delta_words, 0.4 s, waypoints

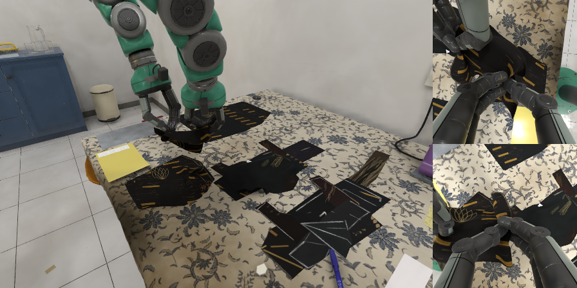R -29 267 526, 1 90 44, 100 -4 7, 0, tips 0 -5 144, 12 -2 144, -12 5 148. L -125 267 531, 29 93 -25, -77 7 -63, 0, tips 0 7 145, 12 -4 147, -12 -4 147. Camera 1180, -1 52 86, 100 1 0

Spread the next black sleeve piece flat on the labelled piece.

R right 62 up 19 away 37 tipnear 1 cw 3t500520487i500486492m500478488 L right 62 up 21 away 32 ccw 5t500475485i500521489m500521488
